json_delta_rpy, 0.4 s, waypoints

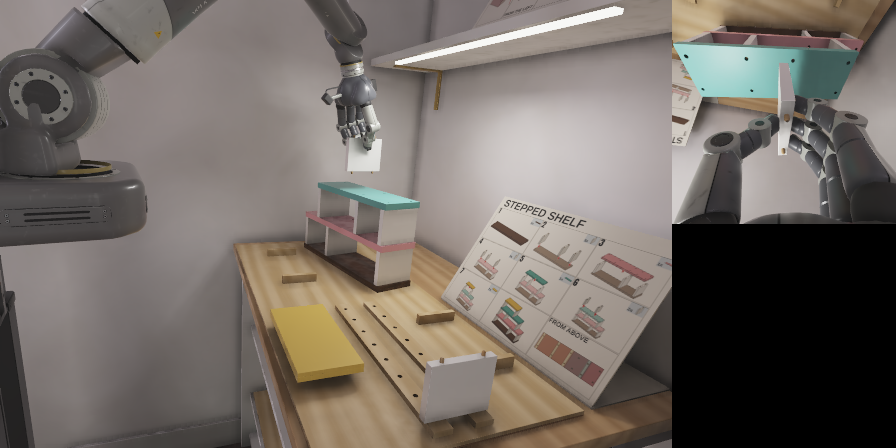R 733 236 371, 32 6 -95, -6 100 5, 8, tips 0 -16 175, 30 14 178, 0 15 178, -30 15 178. Base. Camera 121 -715 419, 48 84 -25, 88 -48 6

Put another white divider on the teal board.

{"arm": {"position": {"x": -5.7, "y": 17.5, "z": -30.7}, "rotation": {"roll": 0.9, "pitch": 0.0, "yaw": 0.5}, "grip": 0.00, "thumb": {"thumb_x": 0.0, "thumb_y": 27.5, "thumb_z": -14.4}, "index": {"index_x": 0.0, "index_y": -15.3, "index_z": -5.9}, "middle": {"middle_x": 0.0, "middle_y": -15.9, "middle_z": -6.9}, "ring": {"ring_x": 0.0, "ring_y": -15.2, "ring_z": -6.3}}, "base": {"forward": -0.1, "left": 0.0, "turn_left": 0.0}}
